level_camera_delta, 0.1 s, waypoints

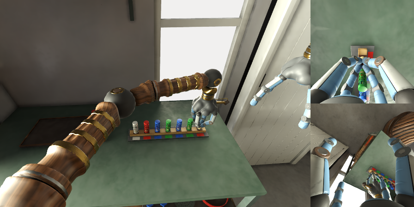R 494 351 456, 0 100 0, -99 0 10, 195, tips 0 -110 179, 109 0 179, 0 109 179, -109 0 179. L 250 598 596, 0 100 0, 76 0 -66, 7, tips 0 13 179, 12 0 179, 0 -13 179, -14 0 178. Base. Camera 664, 0 61 79, 100 0 0

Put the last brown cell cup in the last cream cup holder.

R500502500500500500500t500500500m500500500r500500500 L500505500500500500493t500492496i487500493m499511494r511500494 B499500500
